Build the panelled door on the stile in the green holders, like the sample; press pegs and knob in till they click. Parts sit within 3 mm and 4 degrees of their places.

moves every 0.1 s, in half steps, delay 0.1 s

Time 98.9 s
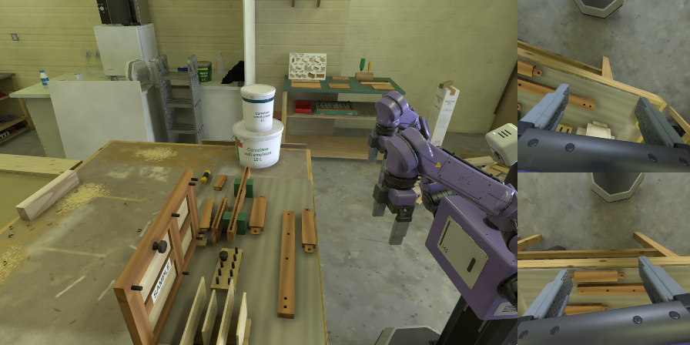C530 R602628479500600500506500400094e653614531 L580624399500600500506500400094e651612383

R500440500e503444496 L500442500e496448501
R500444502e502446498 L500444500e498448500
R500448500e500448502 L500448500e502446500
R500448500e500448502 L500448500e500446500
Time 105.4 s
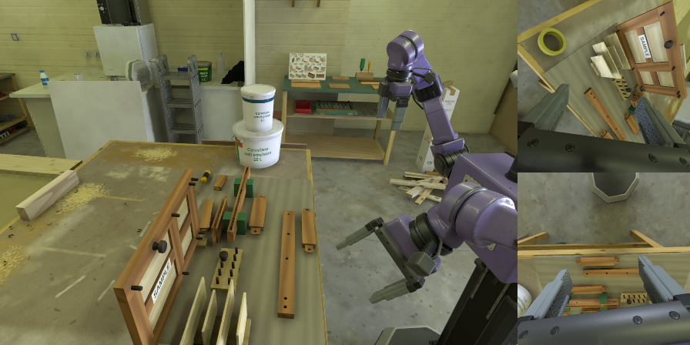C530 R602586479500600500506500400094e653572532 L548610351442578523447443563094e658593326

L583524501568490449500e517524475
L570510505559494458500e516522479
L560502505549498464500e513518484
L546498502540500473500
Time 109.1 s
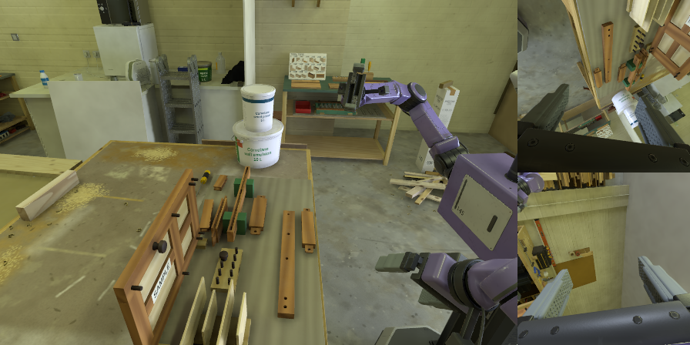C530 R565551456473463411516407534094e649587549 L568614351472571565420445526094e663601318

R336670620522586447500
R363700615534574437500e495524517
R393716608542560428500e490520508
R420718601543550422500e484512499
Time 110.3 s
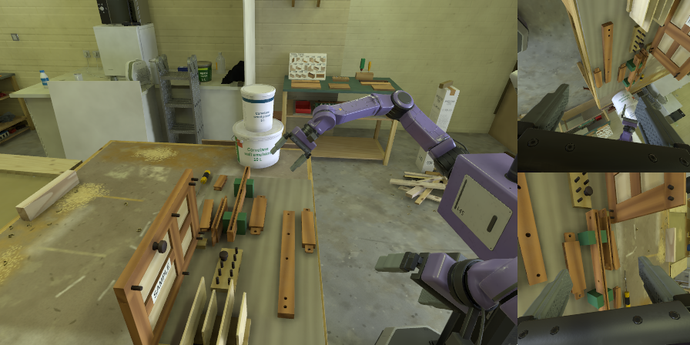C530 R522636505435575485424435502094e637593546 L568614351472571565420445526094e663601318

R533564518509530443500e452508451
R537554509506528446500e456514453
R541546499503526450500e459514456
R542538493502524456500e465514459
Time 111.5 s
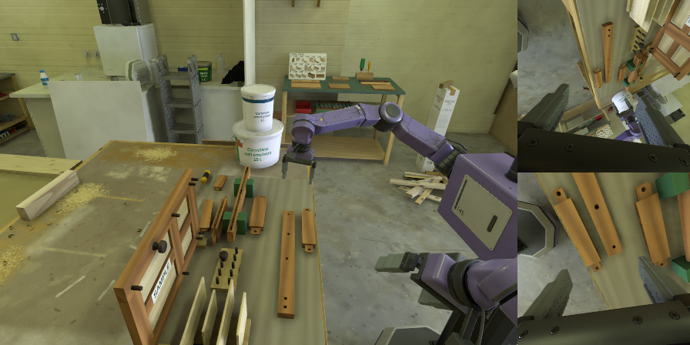C530 R538654504498600500405498532094e621599527 L568614351472571565420445526094e663601319

hold
hold
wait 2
B500500497
R500500500 B500500490
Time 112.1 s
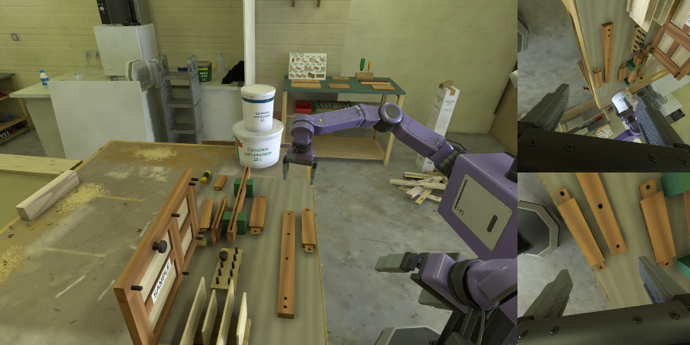C530 R539654503500600500405500533094e620599526 L568614351472571565420445526094e663601319

B500500480
L499500504 B500500470
R501502506 B500500460
L499498506 B500500452
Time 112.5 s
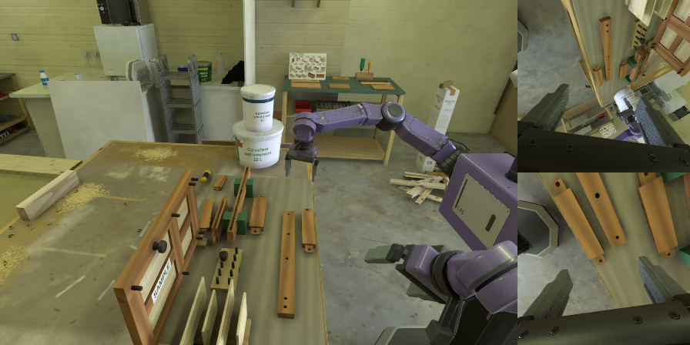C530 R543654511500600500407500538094e625599530 L563614358476571566422445530094e657601321

R501500504500502500500 L499498504 B500500444
L499498504 B500500438
R502498502 B500500431
B500500426
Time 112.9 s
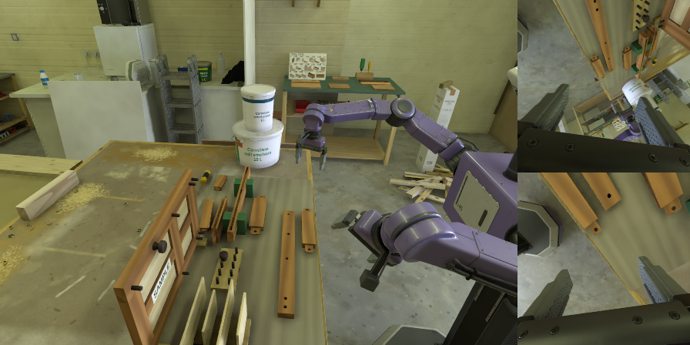C530 R556655536500600500415500553094e640599542 L551614382487571569428445542094e637600330

B500500423
B500500421
R502500500 B500500419
L502500500 B500500418
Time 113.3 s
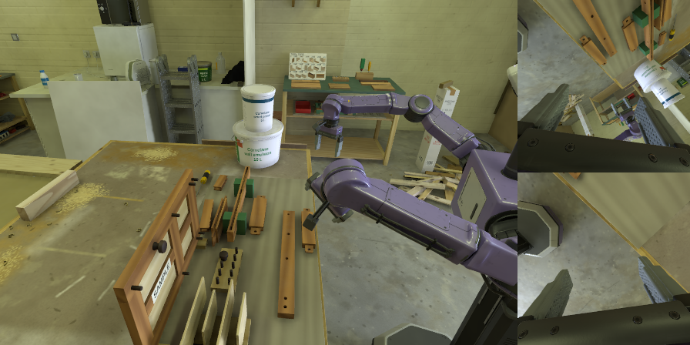C530 R582655567500600500429500571094e665599553 L542614418503571570439445558094e614600347

B500500419
B500500422
B500500426
B500500431
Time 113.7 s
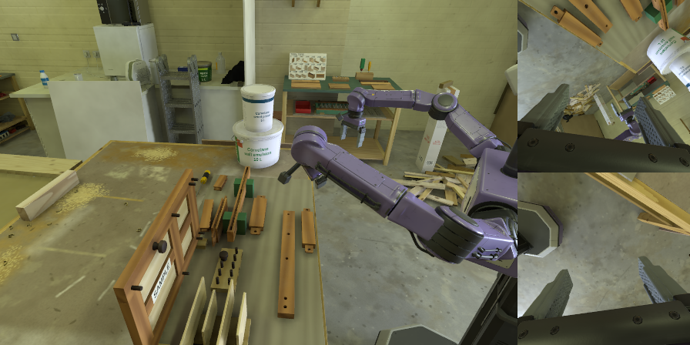C530 R615655592500600500448500586094e693599559 L541614457520571567455445571094e593600371

B500500437
B500500444
L499500496 B500500452
R498500498 B500500460
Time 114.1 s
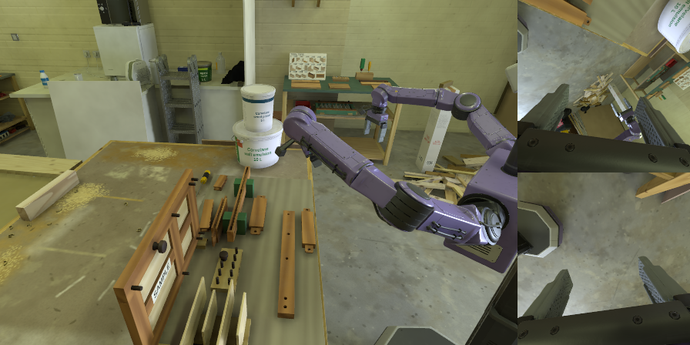C530 R646655606500600500466500594094e715599558 L547614487532571562469445578094e582600393

B500500469
R496498497 B500500479
L499498496 B500500489
R496498497 L497498495 B502500497
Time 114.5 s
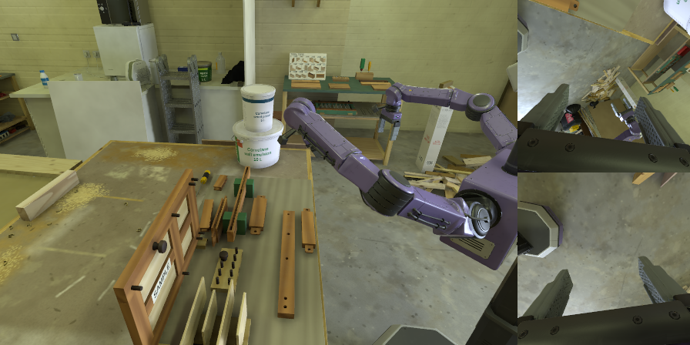C530 R661655610500600500475500597094e727599556 L552614501538571559477445581094e578600405

L497500495 B507500500
B515500500
B524500500
R497506508498498500500 B532500500
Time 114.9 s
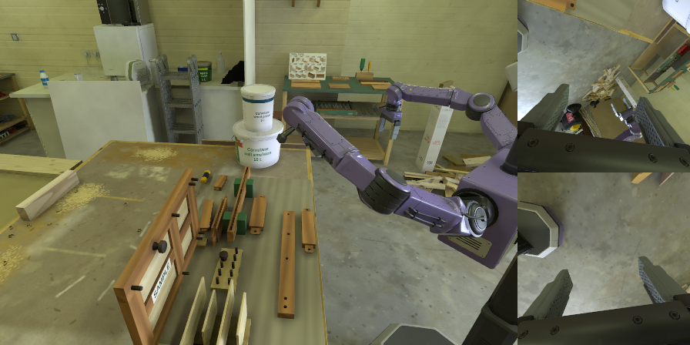C530 R662654612500600501476499597094e725599558 L551613504538571559478445580094e576601408

B539500500
B546500500
B552500500
B557500500
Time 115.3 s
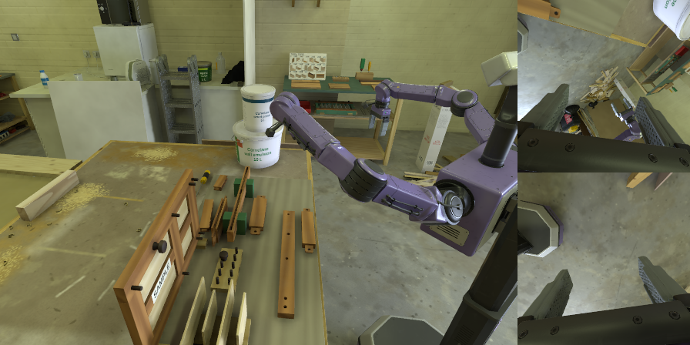C530 R651654626500600500475500597094e715599571 L541614518538571559478445581094e566601421

B562500500
B566500499
B568500499
B570500499
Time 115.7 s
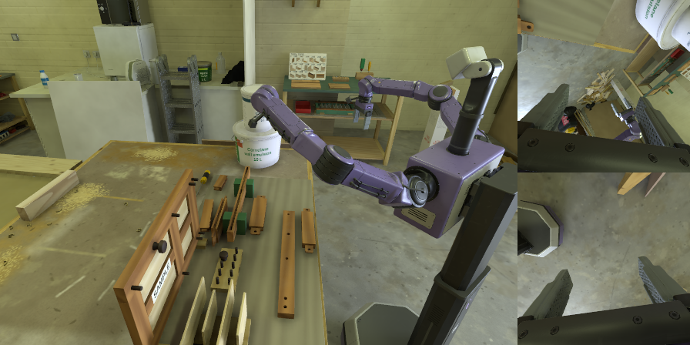C530 R636654647500600500475500597094e699599592 L525614539538571559478445581094e550601442

B571500500
B571500500
B569500500
B567500499
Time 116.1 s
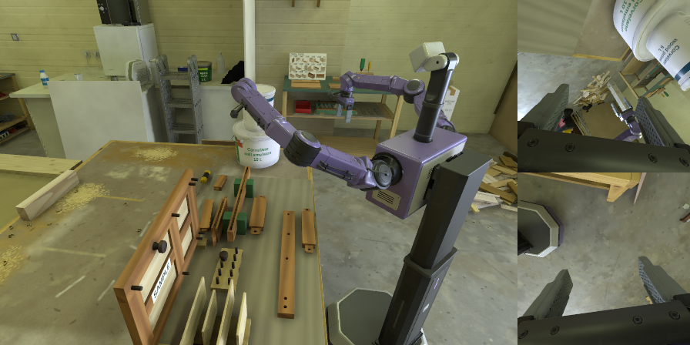C530 R617655671500600500475500597094e681599617 L506614564539571559478445581094e532601466

B564500499
B560500500
B555500500
B550500500
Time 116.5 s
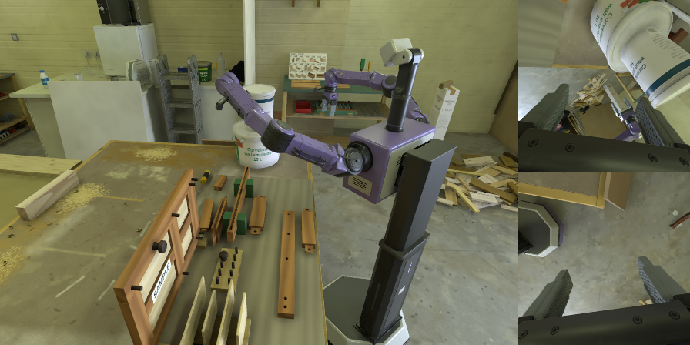C530 R601655694500600500475500597094e665599639 L489614586539571559478445581094e515601489

B543500500
B536500500
B529500499
B521500499
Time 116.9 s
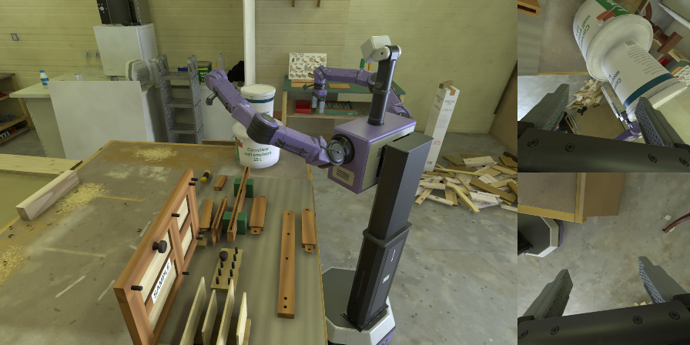C530 R589655709500600500475500597094e653599654 L478614602539571558478446581094e503601504

B512500500
B505500502
B501500510
B499500520
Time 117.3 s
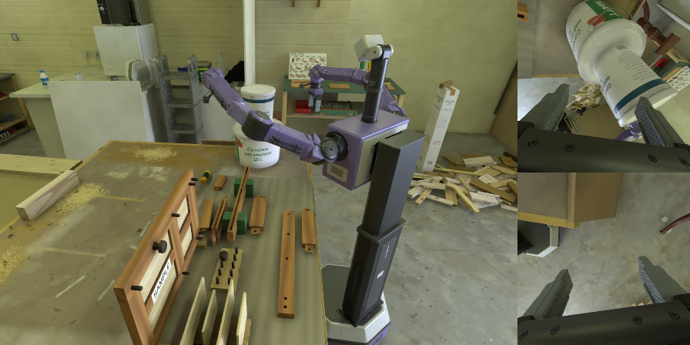C530 R585655714500600500475500597094e649599659 L474614607539571558478446581094e499601509

R498498498 B499500524
B500500515
hold
B500500501
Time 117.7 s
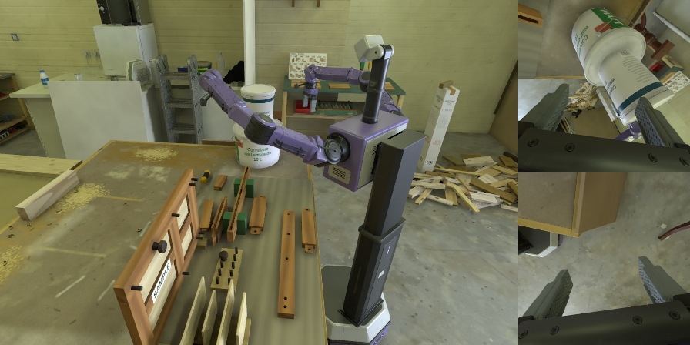C530 R576654711500600500470500595094e643599660 L471614597535571561474445579094e502601502

B500500503
B500500505
B500500507
B500500509
